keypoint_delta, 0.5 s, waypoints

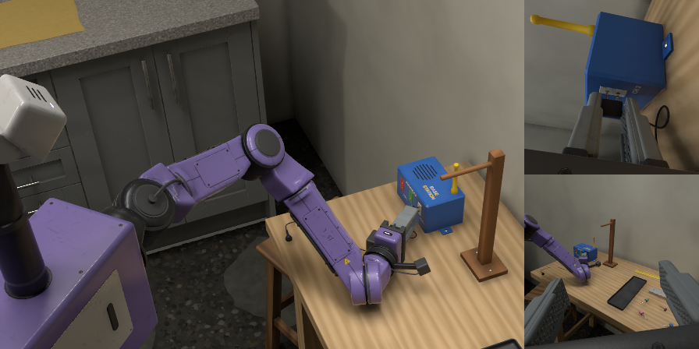R -147 956 624, 62 7 78, 77 -24 -59, 94. L 203 1289 1321, 52 1 85, 0 100 -1, 23. Camera 1339, -5 65 75, 100 8 0

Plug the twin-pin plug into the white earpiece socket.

R500500500 L507500502500478500500523500
